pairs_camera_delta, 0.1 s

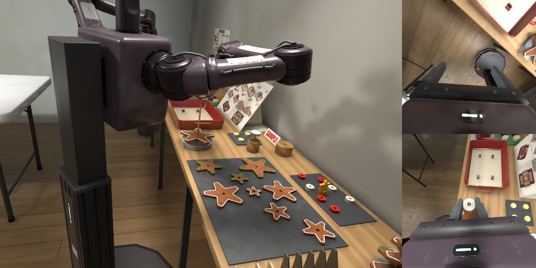R 5 -185 1155, -36 36 86, 90 -9 42, 28. L -281 -300 1355, -10 91 40, 72 35 -61, 110. Base. Camera 555, 10 -91 -40

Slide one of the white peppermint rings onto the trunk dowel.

R: position x=-1 y=+10 z=+5 rotation rx=-0.1 ry=+0.0 rz=+0.0 grip=-4 | L: position x=+0 y=+0 z=+0 | base forward=+0 left=+0 turn_left=+0.0
